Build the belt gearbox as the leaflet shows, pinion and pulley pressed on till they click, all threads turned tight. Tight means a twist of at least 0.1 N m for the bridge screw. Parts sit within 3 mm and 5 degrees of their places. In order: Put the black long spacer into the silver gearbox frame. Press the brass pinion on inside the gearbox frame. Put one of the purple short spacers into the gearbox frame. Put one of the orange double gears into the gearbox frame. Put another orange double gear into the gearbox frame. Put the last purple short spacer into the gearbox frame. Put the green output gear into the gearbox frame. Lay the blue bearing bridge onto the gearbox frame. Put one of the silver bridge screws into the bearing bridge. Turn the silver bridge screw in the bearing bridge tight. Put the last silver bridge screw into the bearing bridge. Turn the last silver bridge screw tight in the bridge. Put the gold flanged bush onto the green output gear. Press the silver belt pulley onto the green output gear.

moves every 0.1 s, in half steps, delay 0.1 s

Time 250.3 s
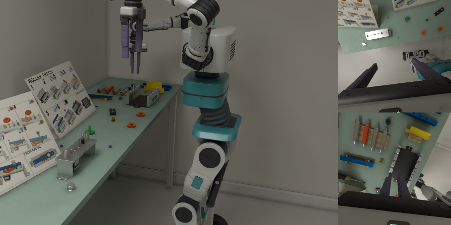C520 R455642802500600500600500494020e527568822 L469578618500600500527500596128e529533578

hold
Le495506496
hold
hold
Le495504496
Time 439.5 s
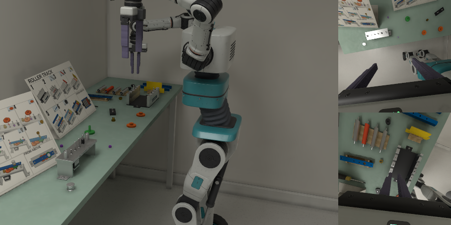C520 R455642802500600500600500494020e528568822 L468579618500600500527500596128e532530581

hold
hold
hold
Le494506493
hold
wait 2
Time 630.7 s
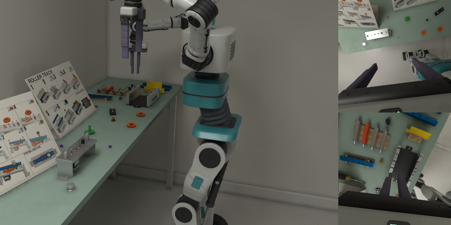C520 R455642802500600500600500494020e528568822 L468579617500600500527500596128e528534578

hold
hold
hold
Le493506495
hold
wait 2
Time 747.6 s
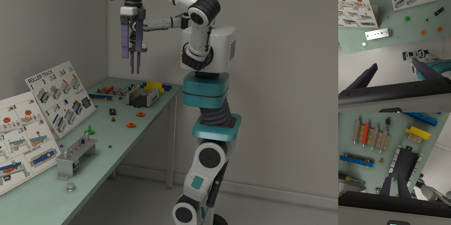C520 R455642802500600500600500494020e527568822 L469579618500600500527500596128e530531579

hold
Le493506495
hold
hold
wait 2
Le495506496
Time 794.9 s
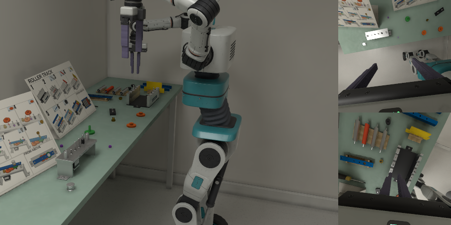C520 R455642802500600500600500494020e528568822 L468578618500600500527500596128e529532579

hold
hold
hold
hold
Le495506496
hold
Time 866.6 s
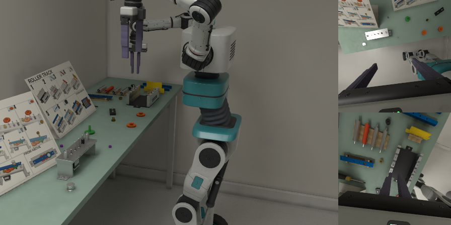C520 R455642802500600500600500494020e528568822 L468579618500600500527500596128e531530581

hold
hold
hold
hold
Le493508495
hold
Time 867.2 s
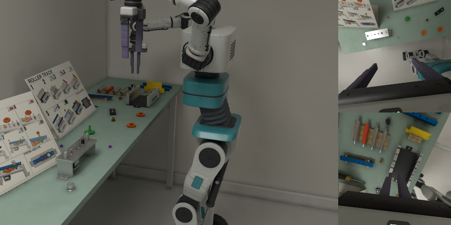C520 R455642802500600500600500494020e527568822 L469579618500600500527500596128e530531580

hold
hold
hold
Le494506493
hold
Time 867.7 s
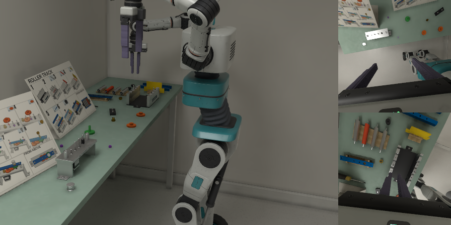C520 R455642802500600500600500494020e528568822 L468578618500600500527500596128e530532579

hold
hold
hold
Le493506495
hold
hold
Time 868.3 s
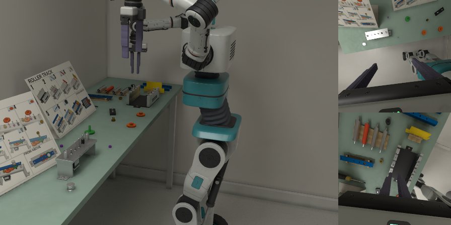C520 R455642802500600500600500494020e527568822 L469579618500600500527500596128e528534578

hold
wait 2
Le514484514
Le527470525
Le522476521
hold
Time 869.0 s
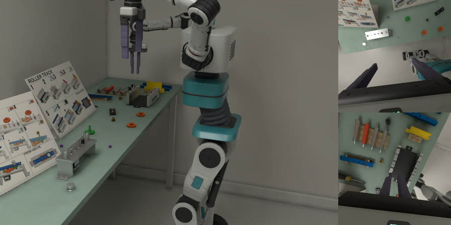C520 R455642802500600500600500494020e527568822 L468579617500600500527500596128e531530580

hold
hold
hold
Le494506493
hold
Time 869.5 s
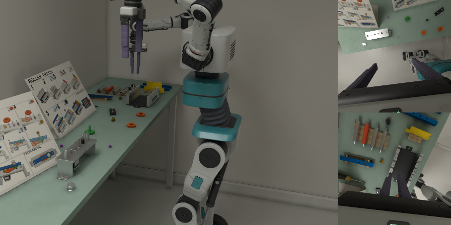C520 R455642802500600500600500494020e527568822 L469579618500600500527500596128e532529581

hold
hold
hold
hold
Le494508493
hold
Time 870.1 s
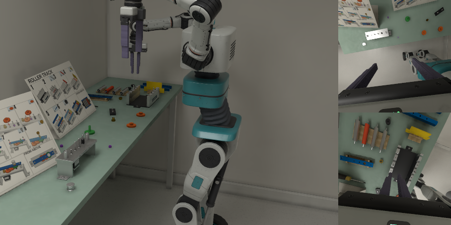C520 R455642802500600500600500494020e527568822 L469579618500600500527500596128e531530581

hold
hold
Le493508495
hold
hold
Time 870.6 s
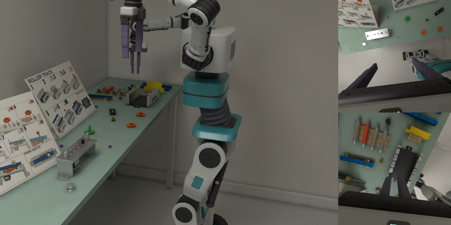C520 R455643802500600500600500494020e528568822 L469579618500600500527500596128e530532579

hold
hold
Le494506493
hold
hold
Le495506496
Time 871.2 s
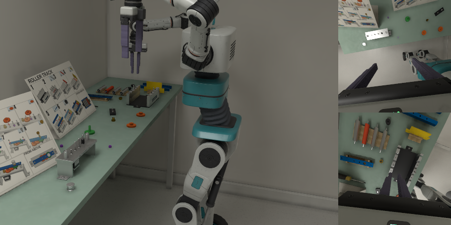C520 R455642802500600500600500494020e527568822 L468579617500600500527500596128e529533578

hold
hold
hold
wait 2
Le495504496
hold
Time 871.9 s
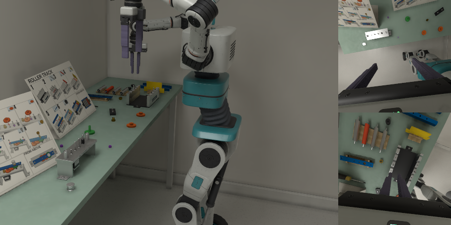C520 R455642802500600500600500494020e528568822 L469579618500600500527500596128e528534578

hold
hold
hold
hold
Le516482515
Le528468528
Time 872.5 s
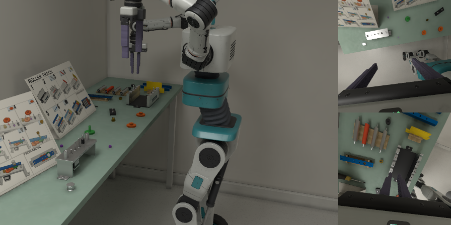C520 R455642802500600500600500494020e527568822 L468579618500600500527500596128e528534577

Le523474524
hold
hold
hold
hold
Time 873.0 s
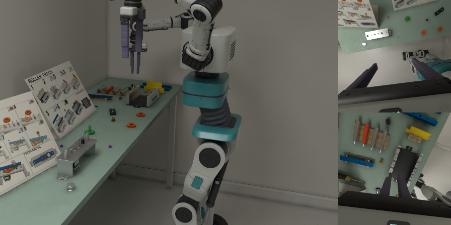C520 R455642802500600500600500494020e528568822 L469579618500600500527500596128e532529582

hold
hold
Le494506493
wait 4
Le495506496
hold
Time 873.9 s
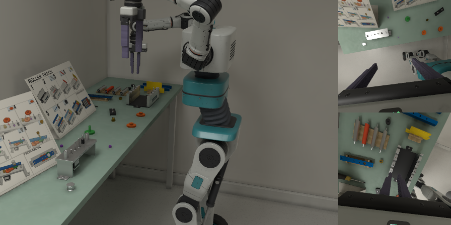C520 R455642802500600500600500494020e527568822 L468579618500600500527500596128e531530581

Le494508493
hold
hold
hold
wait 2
Le493506495
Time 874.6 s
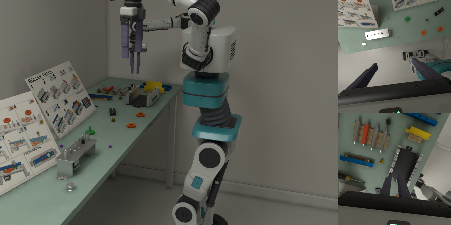C520 R455642802500600500600500494020e528568822 L469579618500600500527500596128e530532579

hold
hold
hold
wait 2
Le494508493
hold
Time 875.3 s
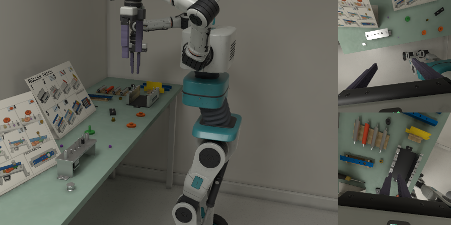C520 R455642802500600500600500494020e528568822 L468579618500600500527500596128e529532579

hold
hold
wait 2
Le495506496
hold
hold
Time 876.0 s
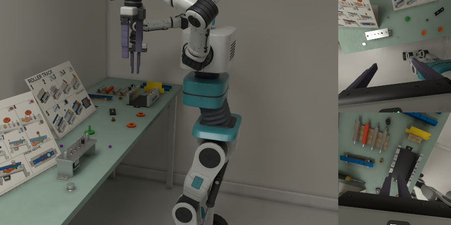C520 R455642802500600500600500494020e527568822 L469579618500600500527500596128e528534578

hold
hold
Le513484511
Le525470525
Le523474524
hold
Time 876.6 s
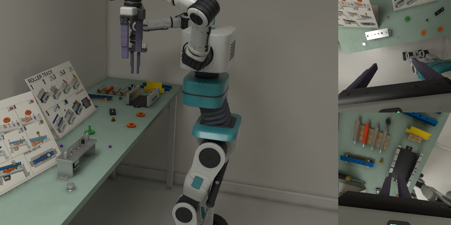C520 R455642802500600500600500494020e527568822 L468579617500600500527500596128e531531580

hold
hold
hold
hold
Le494506493
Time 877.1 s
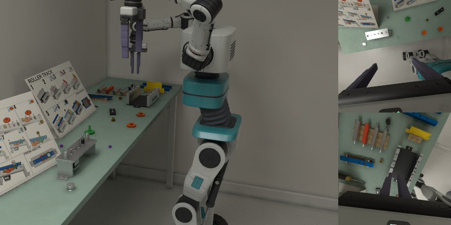C520 R455642802500600500600500494020e527568822 L469579618500600500527500596128e532529581

hold
hold
hold
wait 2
Le494508493
hold
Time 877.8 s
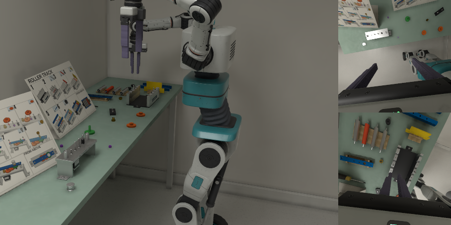C520 R455642802500600500600500494020e527568822 L468579618500600500527500596128e531530581

hold
hold
hold
Le495506496
hold
Le494506493
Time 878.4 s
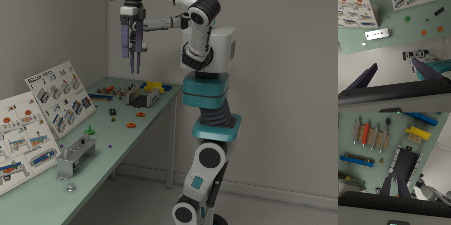C520 R455642802500600500600500494020e528568822 L469579618500600500527500596128e530532579

hold
hold
hold
hold
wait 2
Le493508495
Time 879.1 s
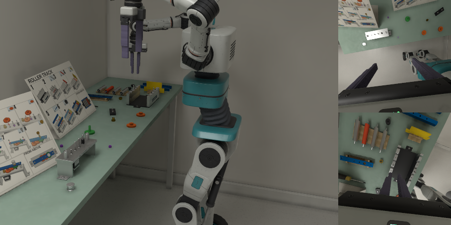C520 R455642802500600500600500494020e527568822 L468579618500600500527500596128e529533579

hold
hold
hold
hold
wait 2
Le493506495
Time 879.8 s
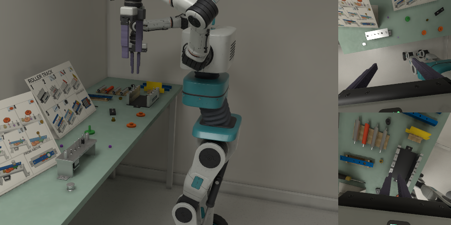C520 R455642802500600500600500494020e528568822 L468579618500600500527500596128e528534578

hold
hold
hold
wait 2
Le513484511
Le527470525
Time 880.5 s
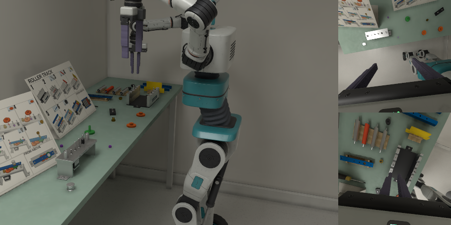C520 R455642802500600500600500494020e528568822 L468579618500600500527500596128e528534577

Le525472525
hold
hold
hold
hold
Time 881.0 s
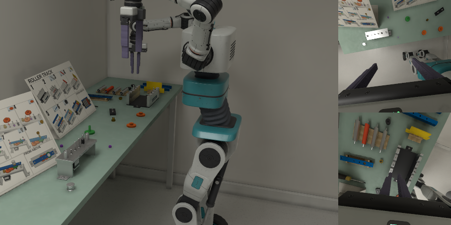C520 R455642802500600500600500494020e528568822 L468579617500600500527500596128e532529581

hold
hold
hold
Le494508493
hold
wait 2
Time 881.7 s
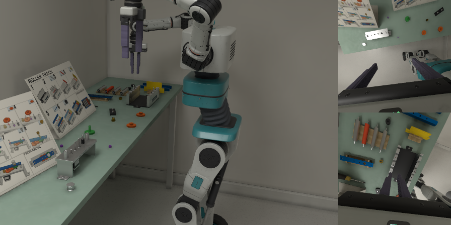C520 R455642802500600500600500494020e528568822 L468579618500600500527500596128e531531580

hold
hold
Le494506493
hold
hold
hold
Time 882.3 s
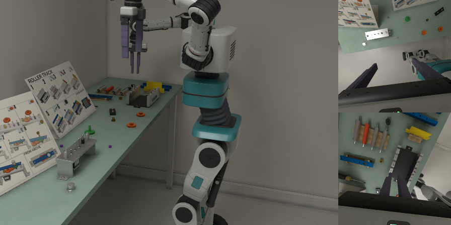C520 R455642802500600500600500494020e527568822 L469579617500600500527500596128e530531580

hold
Le495506496
hold
Le494506493
hold
hold
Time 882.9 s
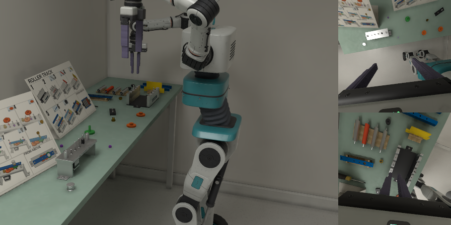C520 R455642802500600500600500494020e527568822 L468578618500600500527500596128e529532579

hold
hold
hold
Le495506496
hold
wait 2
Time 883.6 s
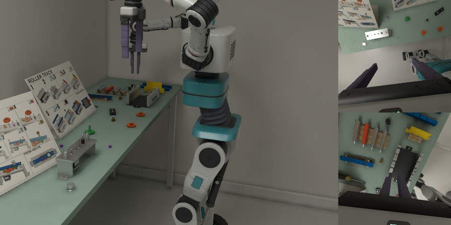C520 R455643802500600500600500494020e527568822 L469579618500600500527500596128e529533578

hold
hold
Le493508495
hold
hold
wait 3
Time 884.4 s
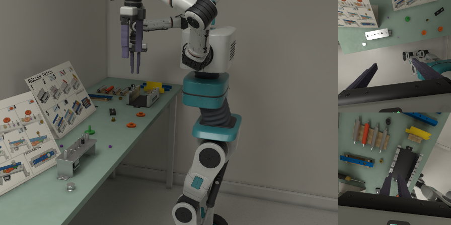C520 R455642802500600500600500494020e528568822 L469578618500600500527500596128e528534577

Le511486511
Le524472522
Le525472525
hold
hold
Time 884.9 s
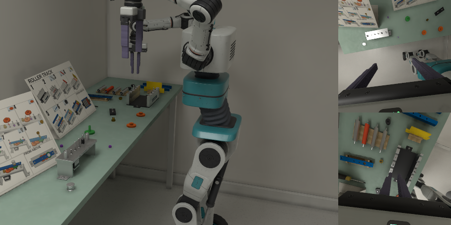C520 R455643802500600500600500494020e527568822 L469579618500600500527500596128e531530581

hold
hold
hold
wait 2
Le494506493
hold
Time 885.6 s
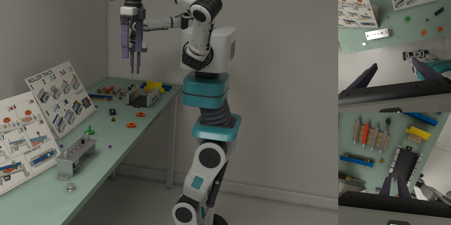C520 R455642802500600500600500494020e528568822 L468579618500600500527500596128e532530581

hold
hold
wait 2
Le495506496
hold
hold
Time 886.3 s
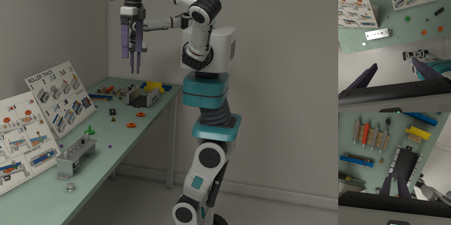C520 R455643802500600500600500494020e527568822 L469579618500600500527500596128e531531580

hold
Le495504496
hold
Le492508493
hold
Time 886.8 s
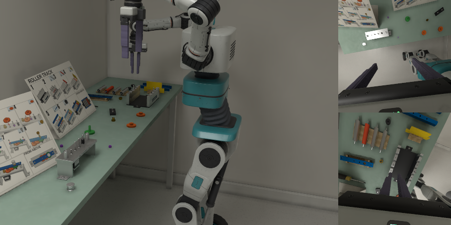C520 R455642802500600500600500494020e528568822 L468579617500600500527500596128e530532579

hold
hold
hold
Le495506496
hold
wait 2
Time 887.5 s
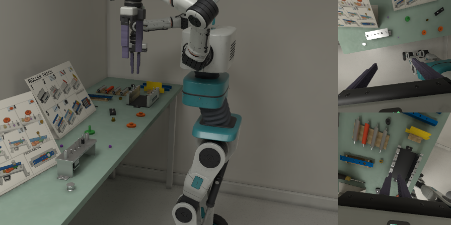C520 R455643802500600500600500494020e528568822 L469579617500600500527500596128e529533578

hold
hold
Le493506495
hold
hold
hold
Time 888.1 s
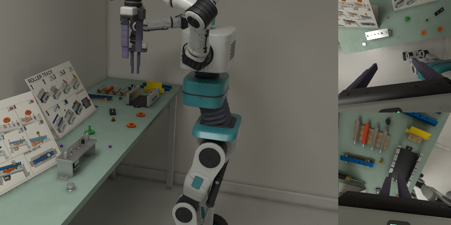C520 R455642802500600500600500494020e528568822 L469579618500600500527500596128e528534577

hold
hold
Le516482515
Le529468526
Le522474521
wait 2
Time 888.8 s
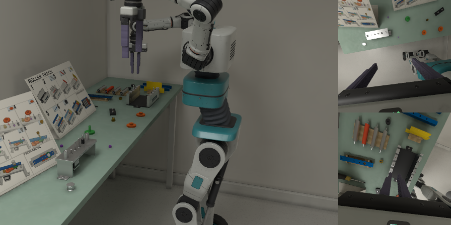C520 R455642802500600500600500494020e527568822 L469578618500600500527500596128e532529581

hold
hold
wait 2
Le495508496
hold
hold
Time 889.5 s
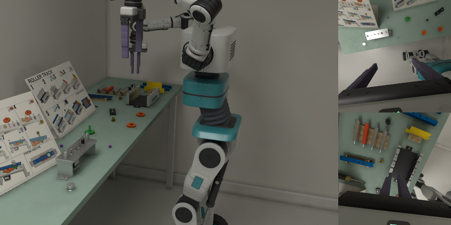C520 R455643802500600500600500494020e527568822 L468579618500600500527500596128e532530581

hold
hold
hold
Le492506493
hold
hold
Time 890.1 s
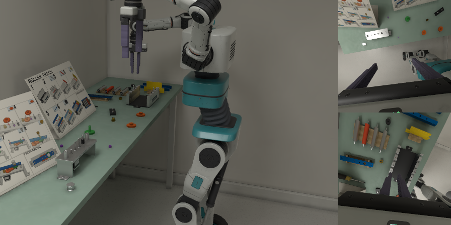C520 R455642802500600500600500494020e528568822 L469578618500600500527500596128e531531580

hold
hold
Le495506496
hold
Le492508493
hold
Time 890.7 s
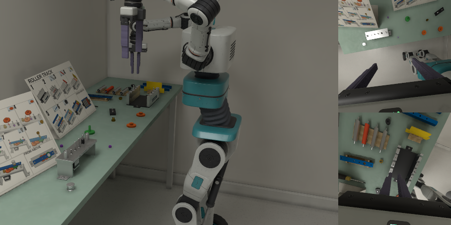C520 R455643802500600500600500494020e528568822 L468579617500600500527500596128e530532579

hold
hold
hold
hold
Le493508495
hold
